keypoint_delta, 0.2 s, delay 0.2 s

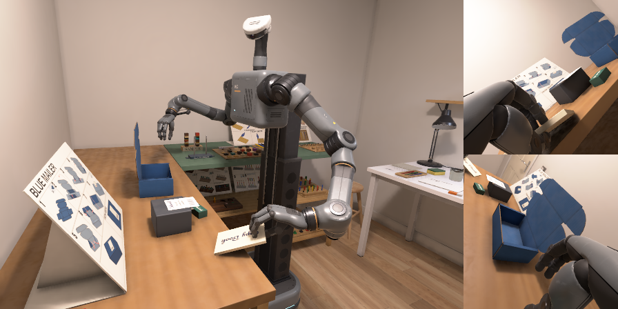R -348 279 1396, -4 98 -17, -31 -18 -93, 50, tips 17 14 123, 27 80 125, 6 80 124, -13 40 67. L 94 404 669, -66 75 4, 75 66 -5, 8, tips 18 -38 121, 25 -62 123, 6 -63 123, -14 -62 120. Base. Camera 452, 1 25 97, 100 -4 0

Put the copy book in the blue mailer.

R500500500502501504499499496t500500500i500500500m500500500r500500501 L481404501531517498539533498t502483494i499513496m500507498r500503499 B500500500
